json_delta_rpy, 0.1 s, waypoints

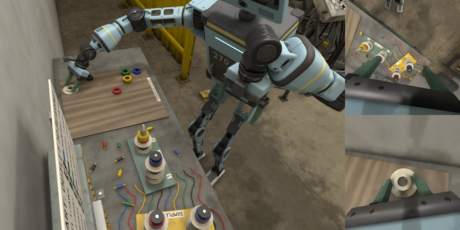R 667 -564 851, 65 2 -76, 3 -100 -1, 56. L 506 268 1259, 0 0 -100, 0 100 0, 110. Base. Camera 1015 463 1755, -51 -44 -74, -72 69 9

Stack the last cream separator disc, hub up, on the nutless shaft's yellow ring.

{"right": {"position": {"x": 0.3, "y": -0.3, "z": 0.9}, "rotation": {"roll": 0.3, "pitch": 0.4, "yaw": 0.5}, "grip": 0.14}, "left": {"position": {"x": -0.2, "y": -0.1, "z": -0.6}, "rotation": {"roll": 0.0, "pitch": 0.1, "yaw": 0.1}}, "base": {"forward": -0.1, "left": -0.4, "turn_left": 0.0}}
